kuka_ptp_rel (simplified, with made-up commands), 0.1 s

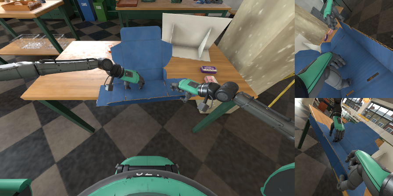R joints 15 63 -25 124 62 -38 -4, 462 -157 844, 22 21 -95, 69 66 30, 28, tips 16 17 107, 16 77 108, 6 43 74, -10 40 66, -22 39 59. L joints 96 43 -109 93 109 -33 -55, 539 76 819, 24 -1 -97, -7 100 -2, 49, tips 15 -15 124, 21 -79 125, 4 -79 125, -12 -80 121, -28 -82 109. Torso joints 224. Base. Head 0 46. Camera 141 -1 1264, 58 0 -81, 0 -100 0

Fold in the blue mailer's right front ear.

R: PTP_REL {A1 2.49, A2 -2.43, A3 -0.94, A4 -1.90, A5 0.07, A6 -0.79, A7 -0.76}
R: GRIP(28.0)
L: GRIP(34.7)
